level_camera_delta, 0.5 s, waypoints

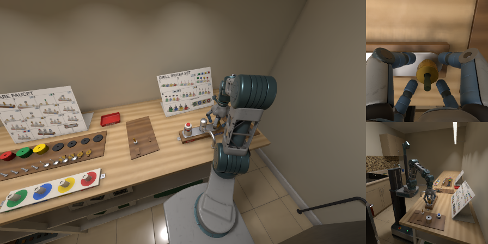R 223 606 556, 0 100 0, 88 0 -47, 63, tips 0 -41 157, 41 0 157, 0 41 157, -41 0 157. Base. Head -16 47. Camera 684, 0 73 68, 100 0 0

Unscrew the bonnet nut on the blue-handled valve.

R500500500500500500491t500504500i495500500m500495500r504500500 B500500500 E501500
